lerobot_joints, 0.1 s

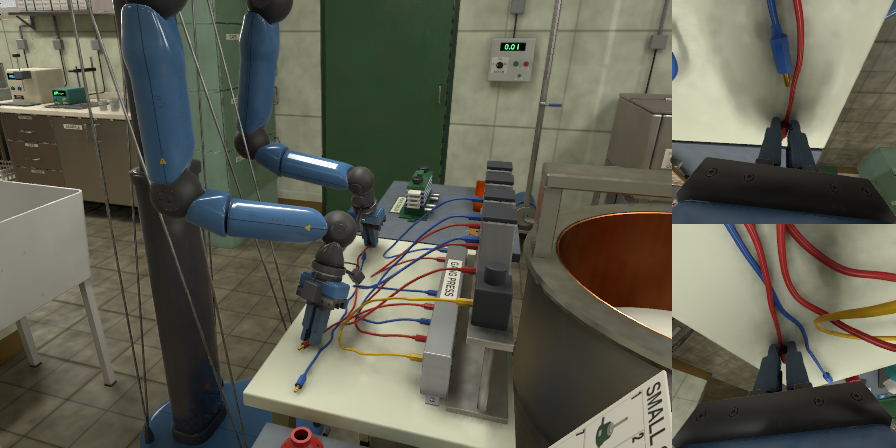R joints -19 -7 90 -17 -97 130, 334 -196 16, -14 -35 -93, 93 -36 0, 12. L joints 2 -17 99 -22 -78 82, 328 305 16, 6 37 -93, -99 17 0, 13. Torso joints 801. Base. Camera 639 -950 584, -30 88 -37, 95 32 0
{"right_j1.pos": -19.1, "right_j2.pos": -7.1, "right_j3.pos": 89.7, "right_j4.pos": -17.0, "right_j5.pos": -97.1, "right_j6.pos": 130.1, "right_grip.pos": 13, "left_j1.pos": 1.8, "left_j2.pos": -17.5, "left_j3.pos": 98.7, "left_j4.pos": -22.1, "left_j5.pos": -77.5, "left_j6.pos": 82.4, "left_grip.pos": 14, "t1.pos": 801.0, "forward.pos": 0.0, "left.pos": 0.0, "turn_left.pos": 0.0}

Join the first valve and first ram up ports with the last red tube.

{"right_j1.pos": -19.1, "right_j2.pos": -7.0, "right_j3.pos": 89.5, "right_j4.pos": -16.5, "right_j5.pos": -96.9, "right_j6.pos": 129.9, "right_grip.pos": 0, "left_j1.pos": 1.9, "left_j2.pos": -17.3, "left_j3.pos": 98.5, "left_j4.pos": -22.1, "left_j5.pos": -77.3, "left_j6.pos": 82.4, "left_grip.pos": 0, "t1.pos": 800.6, "forward.pos": 0.1, "left.pos": 0.1, "turn_left.pos": 0.0}
